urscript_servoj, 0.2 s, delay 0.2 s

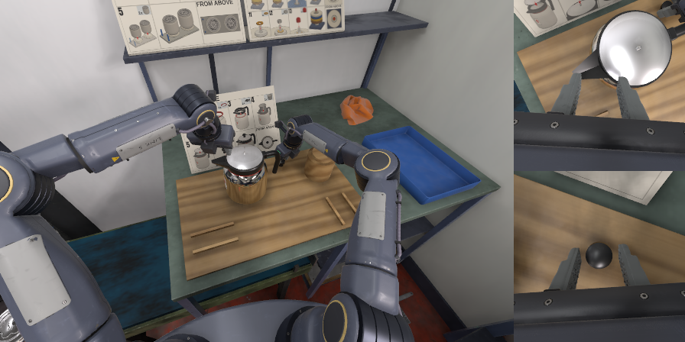R joints 25 70 48 51 117 -63 -16, 697 -242 43, 24 15 -96, 53 -85 0, 45. L joints 5 46 59 83 114 -71 41, 555 5 271, 39 -14 -91, -34 -94 0, 43. Torso joints 587. Base. Head -10 48. Camera 52 -15 719, 66 -12 -74, -18 -98 0
servoj([0.4335, 1.2289, 0.8459, 0.8970, 2.0440, -1.1046, -0.2737]) # right
rq_move(150) # right
servoj([0.0915, 0.7942, 1.0221, 1.4522, 1.9841, -1.2411, 0.7205]) # left
rq_move(156) # left
set_torso([0.587])
set_base([0.000, 0.000, 0.0000])
set_head([-0.1810, 0.8327])

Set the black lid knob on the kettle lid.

servoj([0.4351, 1.2365, 0.8408, 0.8965, 2.0406, -1.0963, -0.2658]) # right
rq_move(199) # right
servoj([0.3602, 0.5918, 1.1113, 1.6937, 2.0683, -1.1810, 0.7839]) # left
rq_move(138) # left
set_base([0.000, 0.000, 0.0002])
set_head([-0.1823, 0.8324])
